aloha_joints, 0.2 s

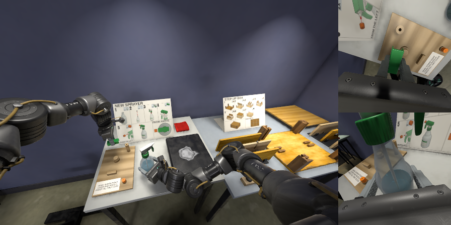R joints 54 22 -116 108 46 -43 -133, 504 26 899, 73 60 -32, 64 -77 0, 75. L joints 98 12 -121 59 -68 21 -125, 654 210 961, 1 1 -100, -99 -11 -1, 25. Torso joints 792. Base. Camera 136 -20 1505, 79 -18 -58, -23 -97 0
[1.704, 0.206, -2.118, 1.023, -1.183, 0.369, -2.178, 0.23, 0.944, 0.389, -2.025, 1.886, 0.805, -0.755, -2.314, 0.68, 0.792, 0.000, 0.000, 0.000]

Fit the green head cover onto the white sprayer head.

[1.786, 0.228, -2.039, 1.168, -1.259, 0.354, -2.005, 0.00, 0.945, 0.389, -2.024, 1.888, 0.803, -0.758, -2.313, 0.63, 0.792, 0.000, 0.000, 0.000]
